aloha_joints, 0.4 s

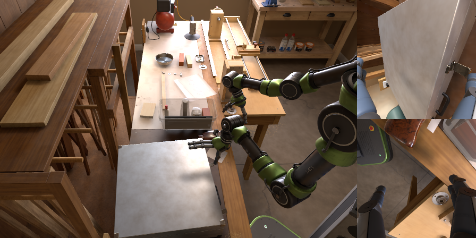R joints 0 39 37 0 -116 0, 600 -220 85, 0 0 -100, 100 0 0, 126, tips 0 -75 146, 12 74 147, -12 74 147. L joints -19 1 98 -9 -96 70, 527 188 139, 47 60 -65, -41 -51 -76, 126, tips 0 104 126, 12 -101 130, -12 -101 130. Torso joints 816. Camera 98 817 1108, 49 -53 -69, -73 -69 1
[-0.338, 0.024, 1.702, -0.158, -1.673, 1.219, 1.00, 0.000, 0.104, 0.126, 0.012, -0.101, 0.130, -0.012, -0.101, 0.130, -0.001, 0.683, 0.638, 0.000, -2.019, 0.001, 1.00, 0.000, -0.075, 0.146, 0.012, 0.074, 0.147, -0.012, 0.074, 0.147, 0.816]

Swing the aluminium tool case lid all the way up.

[-0.393, 0.003, 1.729, -0.169, -1.683, 1.270, 1.00, 0.000, 0.103, 0.126, 0.012, -0.102, 0.129, -0.012, -0.102, 0.129, 0.000, 0.682, 0.639, 0.000, -2.019, 0.001, 1.00, 0.000, -0.075, 0.146, 0.012, 0.074, 0.147, -0.012, 0.074, 0.147, 0.816]
